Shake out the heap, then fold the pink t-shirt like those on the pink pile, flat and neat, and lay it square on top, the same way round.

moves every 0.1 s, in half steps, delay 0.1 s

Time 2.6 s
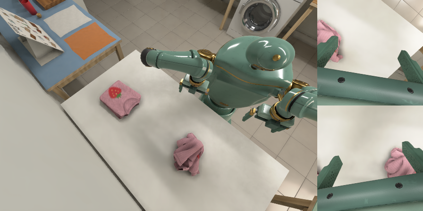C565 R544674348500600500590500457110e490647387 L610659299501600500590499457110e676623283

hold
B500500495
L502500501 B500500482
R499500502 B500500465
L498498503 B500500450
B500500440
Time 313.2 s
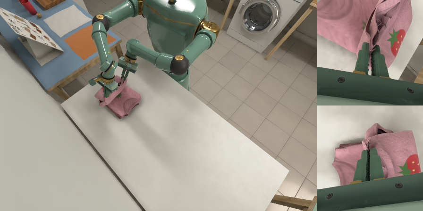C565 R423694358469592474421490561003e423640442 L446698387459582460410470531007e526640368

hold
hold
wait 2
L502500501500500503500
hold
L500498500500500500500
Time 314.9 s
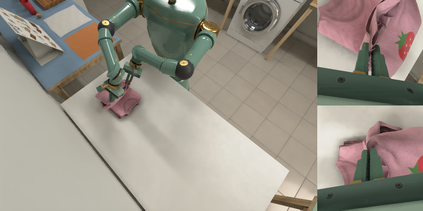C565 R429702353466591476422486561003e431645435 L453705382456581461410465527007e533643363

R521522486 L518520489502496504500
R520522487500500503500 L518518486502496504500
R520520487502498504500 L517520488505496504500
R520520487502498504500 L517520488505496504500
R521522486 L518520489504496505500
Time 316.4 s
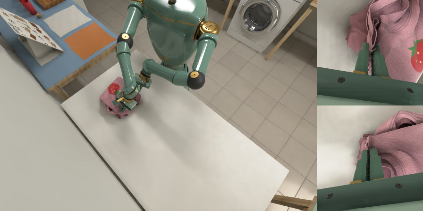C565 R442717344460589480423479560003e454656425 L463719374453580463412456517007e547654357

hold
R501498498 L500500500
R500498497 L498500499
hold
hold
hold
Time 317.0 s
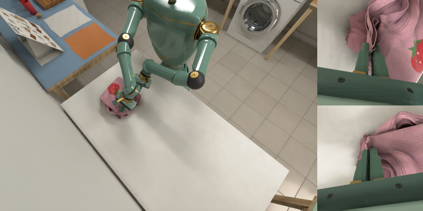C565 R442717343460589480423479560003e455657425 L463719374453580463412456517007e547655357

hold
R500498500 L503496500
R503496500498498499500 L504494498
R504494498 L508492496500498497500
R504494498498498499500 L509492494
R506494499498498499500 L509494494
R506496499497500498500 L511496496
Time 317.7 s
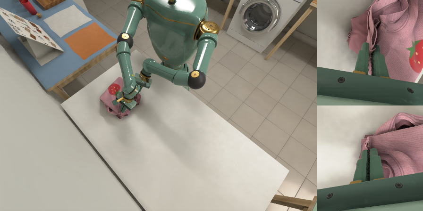C565 R442716343461589478422480560003e453656425 L465718373454581463411457516007e548653356

R505500496497500498500 L511500496500500497500
R505502496 L509502494
R506502499497498500500 L508502493498500499500
R506502499 L508502496498500499500
R503502500498500499500
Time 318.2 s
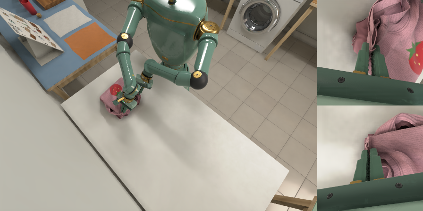C565 R444716342461589476422482560003e453656425 L467718371455581462411458517007e550653356

hold
R500498500
hold
R500498500500500500515 L500500500500500500507
R500500500500500500508 L500504500
R502504501500500500505 L502506501500502500510
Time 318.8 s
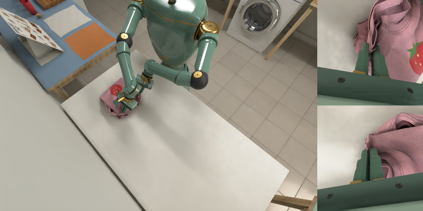C565 R444716342462589476422483560015e453656425 L467718371455581462411459517013e550653356

R503502500498500499500 L503502502498502499500
R505500496497500498504 L507500500497500498504
R508498496495500496500 L511498498494500495500
R512496494492498494500 L514496498493502492500
R514494491489498494500 L521494496493506490500e500476500
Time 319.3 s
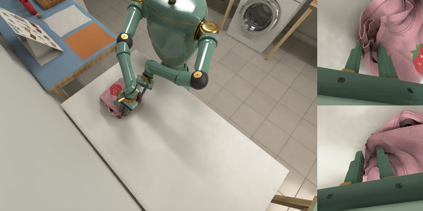C565 R445717341463589474422485560024e453657425 L469719371457581461410461518027e550653356

R517492488488500493500 L525492493491508488500
R517486488489500492500 L525486493488508489500
R516476489489500492506 L520478493488510489504
R509464494490500493500 L514464498490510487500
R504458498 L509458502491508488500
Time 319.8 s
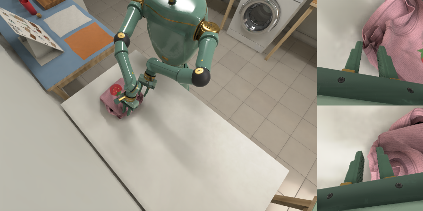C565 R449714338469588465421497561024e449655426 L474716369462582457408472528031e551646355

R502470501 L505470504493504492500
R502488501
hold
hold
R502500501498500499500
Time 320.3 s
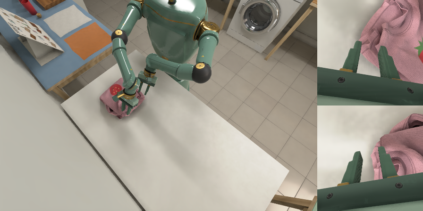C565 R449708337471588463421499561030e447652427 L476710369465582454408478532031e550640356

hold
R499498502500500500500
R499498502
hold
R499496502500500500505 L500496500501502498505
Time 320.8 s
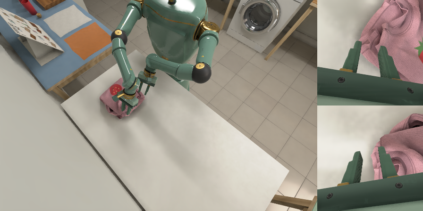C565 R449708338471588462421500561030e446652427 L476710369465582454408478532031e550640356

R494482505 L503482500502506497500
R487464510501500498514 L504464498505510494510
R480446517504500498500 L507444498509516492500
R472434524505500496511 L505432496508520489509
R466430529 L506432495507522488500e529456504
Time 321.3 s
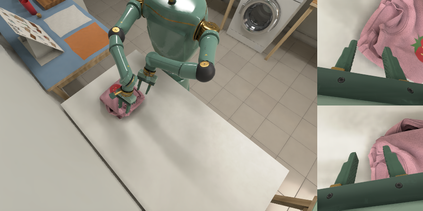C565 R446701340472589464421500561046e442648429 L476703369465585460410481538046e555636356

R462434534501500498512 L505438496504524488510e525458506
R460440537 L504442495503526490500
R459442539503500500513 L504444495500526490510
R453446543 L504448495498526489500
R448446546500500500512 L504452495498526489510
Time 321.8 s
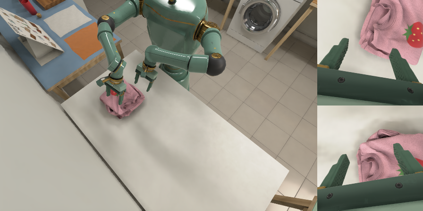C565 R436684349473590465420500560082e430636437 L478687367467590471419488558075e562626357

R446450549 L502456494499526492500
R447454551500502500506 L501462496499526492504
R456466542 L501472496499522492500
R468478533503500500500 L500482497499516494500
R483488520 L500492500
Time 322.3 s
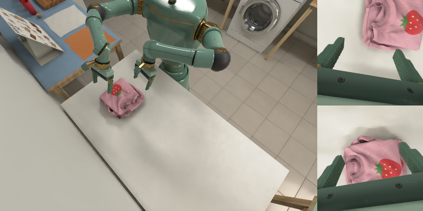C565 R422671362473590465421500561100e417628451 L478676366469593479435496576089e564620359

hold
R500498500 L502498501
hold
R500500500500500500494 L498500503500500500495
R497502500 L488502513498498499500
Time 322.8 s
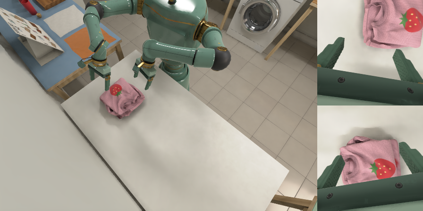C565 R420670363474590465420500561100e417628451 L478675366469593479437496577086e564620359

R493504500500500500489 L474504525497496500490
R487510498 L457508541496494502500
R484516498501500498488 L447514551495492504490
R486520499 L445518551495492504500
R486524499501500498489 L446522549495492504490
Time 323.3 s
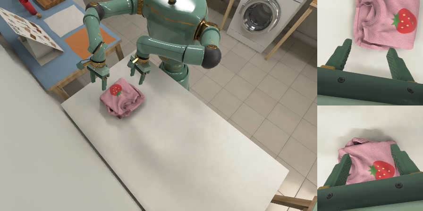C565 R417673363474591466420500561071e416630451 L468678375469592475433498574064e549619363

R487528500501500498500 L449526545495492504500
R487530500501500498488 L452528541496492505490
R487532500503502500500 L454530538496492505500
R489536502503502500489 L457534535495492504490
R490538503501500498500 L460536530496492502500
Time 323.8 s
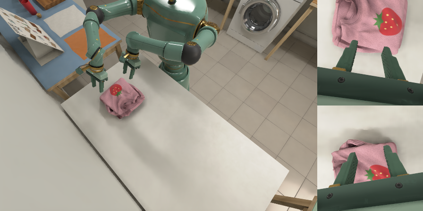C565 R414681362475591468421500561048e415634450 L455684384469590469428499569044e534621368

R491540506501500498489 L463536527495492504490
R491542506501500498500 L467538525495492504500
R494544505501500498492 L470540520495492504493
R494544505501500498500 L472542517496494502500
R495548506 L473544513498494503500
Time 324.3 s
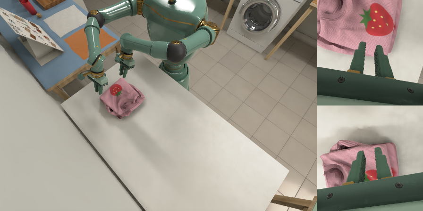C565 R411693363477592469421500561018e413642451 L444696392470587462422501563017e518629377

R497552508 L476550509
R497560508 L475556507
R497564508 L479562504
R497564508 L486562505
R496550505500500500500 L494550505
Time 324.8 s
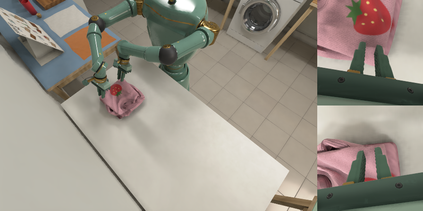C565 R410708365477593470421500561018e412649452 L438710393470587460421501561017e512638381

R498536503 L499536502
R502518501 L500518503
hold
L502500501
hold
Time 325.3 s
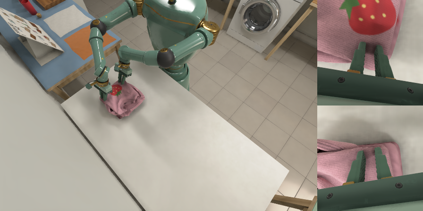C565 R409716365477593470421500561018e412654452 L437718394470587460421500561017e511643382

hold
R499502502 L500502500
R499504502
L500504500
R502502501
R502504501
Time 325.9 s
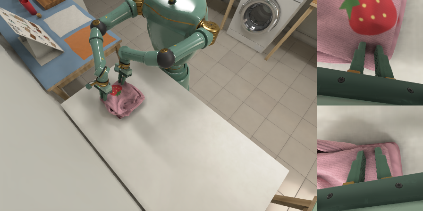C565 R409717365477593470421500561018e412654452 L437719393470587460421500561017e511644382

L500502503
R502504501 L499504502
hold
R500504500 L500502500
hold
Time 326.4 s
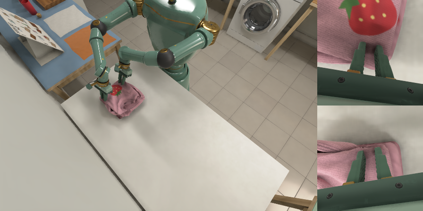C565 R409717365477592470421500561018e412655452 L437719394470587460421500561017e511644382

R500504503 L500504500
R500504503
R500506500
L500504500
hold
hold
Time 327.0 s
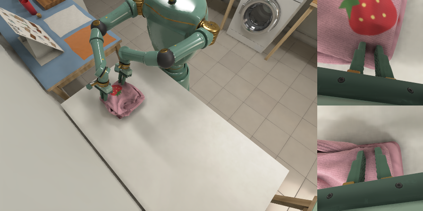C565 R409718365477592470421500561018e412655452 L437720393470587460421500561017e511644382

R499506502
L500504500
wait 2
R502490501 L500490500
R502474501 L502474501
R500458500503500500500 L502456501
R503446500 L504446501
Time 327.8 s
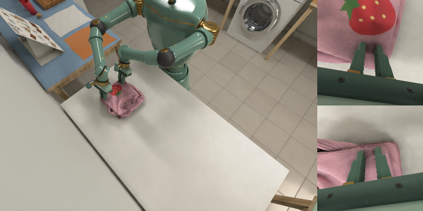C565 R409713366477593470421500561018e412652452 L437715394470587460421500561017e511641381

R507452498501498498500 L507454500500502503500
R506464495 L510466500499504504504
R507474490500500497500 L516474499501506506500
R508474486500500497500 L524476495501508506497
R514476481500500497500 L533480492501508506500
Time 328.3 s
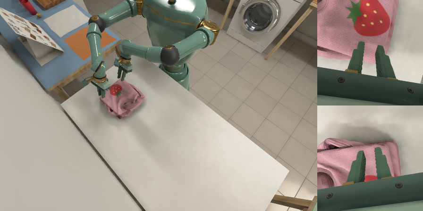C565 R411704364479593471421501561018e412648451 L440706393465586462423497564020e515636379

R518480476501498496500 L540480487499506504500
R517482473 L546482485499506504500
R520482470498500496500 L555486483502506504500
R523484465498500496500 L562488481502506504500
R524488461500498497504 L568488478499506504504
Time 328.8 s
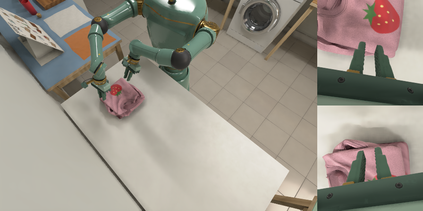C565 R416699356483594470420505560018e420646443 L454701389458584465428493569018e530631367

R528490456 L573492475499506504500
R528492456500500497500 L576494474499506504500
R525496463 L567496477500506503497
R517498473498500499500 L549498484500504503500
R508498486 L526500492
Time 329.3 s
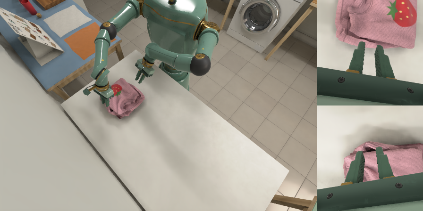C565 R423697345485594470420506559022e433646433 L472699384452582467432490573019e550630359

R502498497497500500503
hold
R499500502500500500494
L502500501
hold
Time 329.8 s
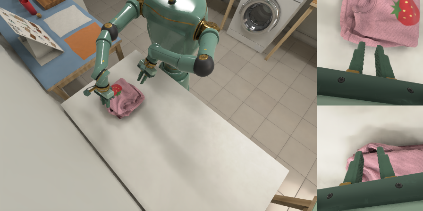C565 R423697344485594470420507559025e434646433 L473699383453582467432490573019e551630358

R502498501500500500504
hold
hold
R499500502
R496500505 L498498503 B500500501
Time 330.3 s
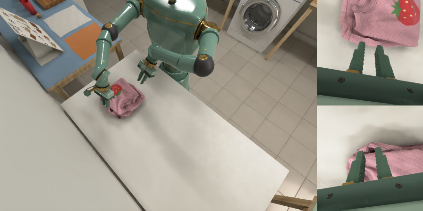C565 R423697344486594470420507559019e434646433 L473700383453582467432490573019e551630358

R493498510 L494498508500502500500 B501501503
R486498515500502500500 L492500511e489492504 B502502506
R482500521500504500500 L489500514500504500500 B502503508
R478500526500506500500 L483498520500504500500 B503504510
R473496533500506500500 L479498524500506500500 B503504512
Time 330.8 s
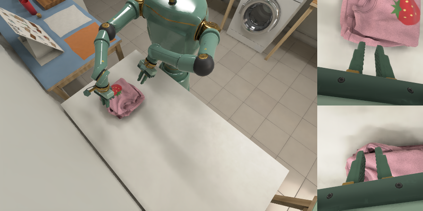C565 R422697345485594470420507560019e429646433 L473699384453582467432490573019e550629358

R469498535500506500500 L478500526500506500500 B504505515
R465500541500506500500 L475498531500506500500 B505506517
R462500544500506500500 L472498531500508500500 B505506518
R459498549501508498500 L469500535500508500500 B505507519
R456498552501508498500 L467500541500508500500 B505507520
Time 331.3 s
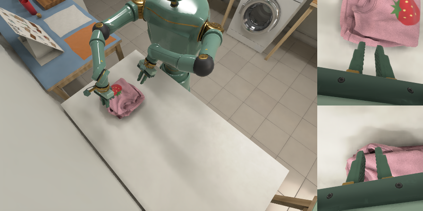C565 R422697345485594469420507560019e421645432 L472700383453582467432491573019e550630359

R455500554500508500500 L467498541502508501500 B506508522
R453500557500508500500 L466498542502510501500 B506508523
R450498557500510500500 L463500543500510500500 B506508523
R450498560501510498500 L462500544499510502500e456498522 B507509524
R450498560503510500500 L464498545499510502500 B507509524
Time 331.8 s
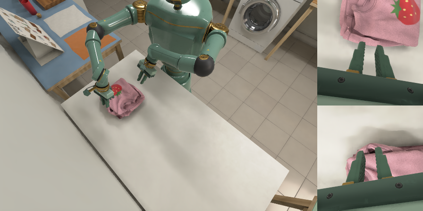C565 R422697345486594469420508559019e414644431 L472700384453582467432490573019e551630359

R451500556502510501500 L466498542500510500500 B506508523
R450498557500508500500 L465498544500510500500 B506508523
R451498559500508500500 L465498544500508500500 B506508523
R454500555503508500500 L466500539502508501500 B506508522
R456500552503508500500 L467500538502508501500 B506508521
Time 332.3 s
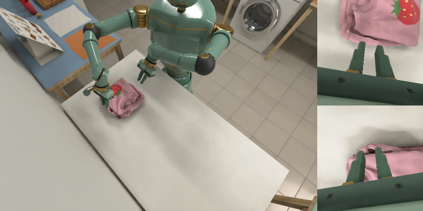C565 R423697345486594469420507559019e410644430 L473700383453582467432490573019e553631361

R460498547500508500500 L471498536500508500500 B505507519
R462498544500508500500 L473498533500508500500 B505506518
R463498543500508500500 L475498531500508500500 B505506517
R469498535500506500500 L478500526500506500500 B504505515
R476498529500504500500 L482500524499504502500 B503504512
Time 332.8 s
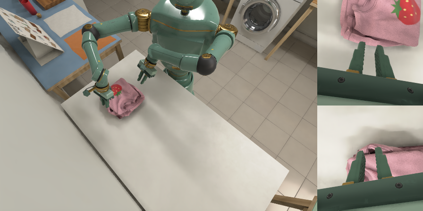C565 R423697344486594469420507559019e409644429 L473700383453582468432490573019e555633362

R478498526500504500500 L483498520499504502500 B503504510
R481500523 L486498515500504500500 B502503508
R489500514502502501500 L493498510 B502502506
R494498511 L494498508 B501502504
hold
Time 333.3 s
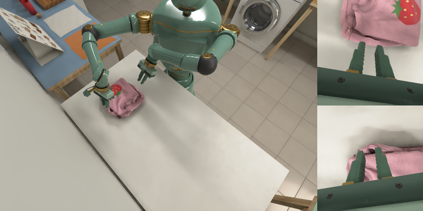C565 R423697344485594470419507559019e409645429 L473699383453582467432490573019e555633363

hold
L502500501
hold
R500500500
hold
hold
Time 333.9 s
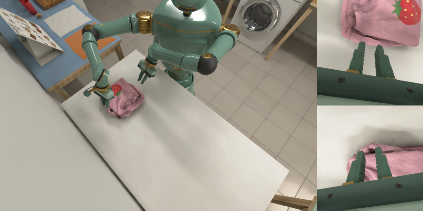C565 R423697344485594470419507559019e409645429 L473699383453582467432490572019e555633363

R495500496502500497500 L502502501502506501500
R492502491506500492503 L503508502504512505500
R488508486511500488500 L505514504507518508500
R486514485514498485494 L504520505510522510503
R485520484516498482500 L502524507510526513500
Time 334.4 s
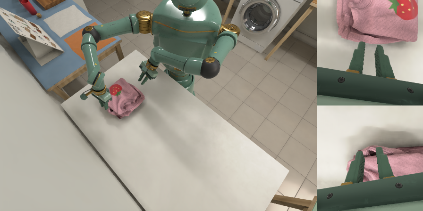C565 R420699341494597477420509559017e411645424 L474703384446581477442483580022e561639358

R486524485516500482500 L501526506509528512494
R491528488515500484500 L501528506509526512500
R492530491516500485500 L498530506510526510500
R494532495516500485500 L498532506510524510500
R497536498515500486503 L498534503508520509500
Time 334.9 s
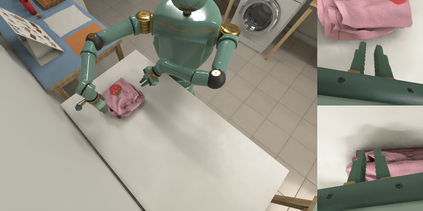C565 R418707338510599492421513560016e416648414 L473711385435576499465471589016e570651353

R498544499515498486500 L496538505
R498550499516498489495 L492540504500504503500
R499548502513500492500 L490534503e491522506
R502536501509500494500 L493524502
R500518503 L496512502
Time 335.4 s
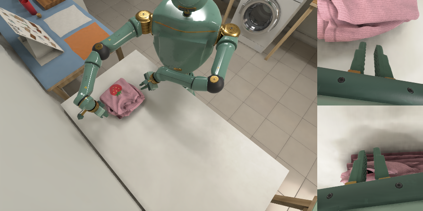C565 R417718338519598504422513561014e423654405 L471720386433574504471469590016e570659353

L499504502
R500498500500500500500
hold
hold
R504498505501500498500 L498498499
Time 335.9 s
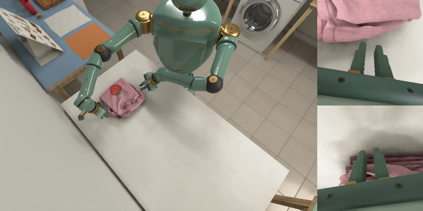C565 R417720338520598505422513561014e425655403 L471721386433574504471469590016e570660354

R507498508504500495500 L495496496499498502500
R512496511506500495500 L490496493498498503500
R514496515508498493500 L489496492495498504500
R512496517509498492500 L486496492495498504500
R512498517510500490500 L486498492495498504500
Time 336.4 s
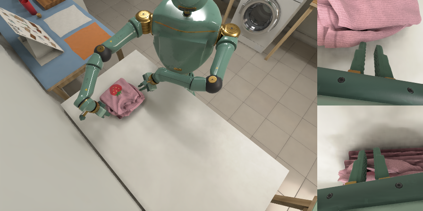C565 R420719341526596511422514561014e425655403 L468720384431573501470471591016e569660354

R515500516512500491500 L487498490495498504500
R515500516510500493500 L487498490495496504500
R514498518512498494500 L486498489495496504500
R514498518513498492500 L486498489495498504500
R513498512510500493500 L489498492
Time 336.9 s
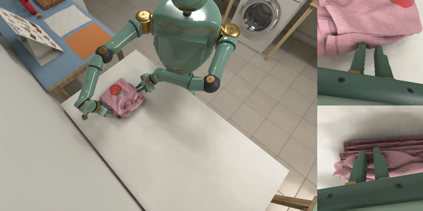C565 R423719345532593520422513562014e427656401 L465720381429571496468474591016e567661355

R508500509506500495500 L492498494496500502500
R505498506
R502498504
hold
hold
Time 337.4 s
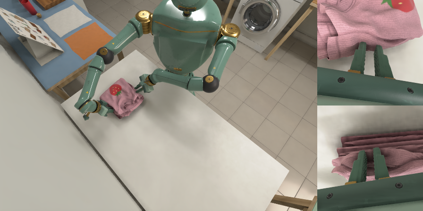C565 R425719346535591524423513562014e429657400 L463720380429570494469475592016e566662356

hold
R503498502504500498500
R507498508506498495500
R509498512509498492500
R511496516511500488500
R514496515512500491500
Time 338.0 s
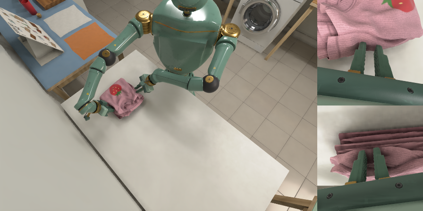C565 R426719348539587529423514562014e431658398 L463720380429570494469475592016e566662356

R512496514510498493500
R512498514509498494500
R512500514509500494500
R509500512508500496500
R507500508
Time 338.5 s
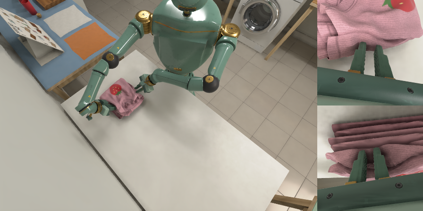C565 R429719351545582537424513563014e436660394 L463720380429570494469475592016e566662356

R506500505501498498500
R502498504501500498500
hold
hold
hold
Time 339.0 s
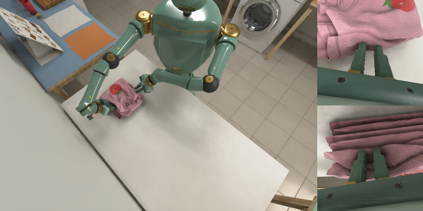C565 R430719352545581538424513563014e436660395 L463720380429570494469475592016e566662356

R502500501
R502502501
R502504501
R503506502
R505508504
R505510504
R503512502498500499500
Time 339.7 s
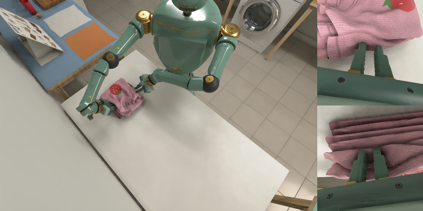C565 R430719352545581538424513563014e435660395 L464720380429570494469475592016e566662356

R502514504
hold
hold
L498500499500498500497
L498500499500498500492
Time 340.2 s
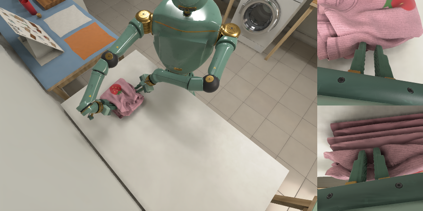C565 R431719352545581537424513563014e434660396 L464720380429570494468475592014e566662356

L500498500500500500500
L500498500500500500509
hold
hold
R500512503
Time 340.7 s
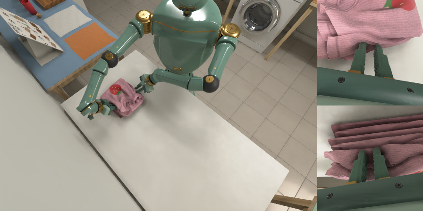C565 R430719352545581537424513563013e434660396 L464720380429570494468475591016e566662356

hold
hold
hold
hold
R494510498496500505500 L508496506500502497500
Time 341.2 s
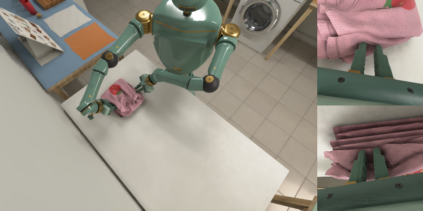C565 R430719352545581537424513563013e434660396 L464720380429570494468475591016e566662356

R486504492493500510500 L516492512501502496500
R476494482486500512500 L522484514503498492500
R472484474479500514500 L526476515506496492500e505466494
R473470473475502517500 L528468513506496492500
R477462473472502517500 L527466507506494492500
